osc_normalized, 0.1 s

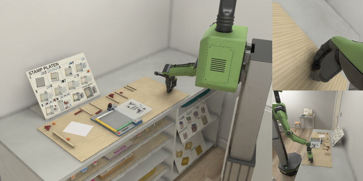R 381 -613 23, -1 0 -100, -6 -100 0, 33, tips 15 23 124, 23 70 126, 7 71 125, -10 40 66. Base. Camera -25 1241 1067, 29 -82 -49, -94 -34 2

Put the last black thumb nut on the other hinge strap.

[0.000, 0.000, 0.000, 0.000, 0.000, 0.000, 0.51, 0.000, 0.000, 0.000, 0.000, 0.000, 0.000, 0.000, 0.000, 0.000, 0.000, 0.000, 0.000, 0.000, 0.000, 0.000]
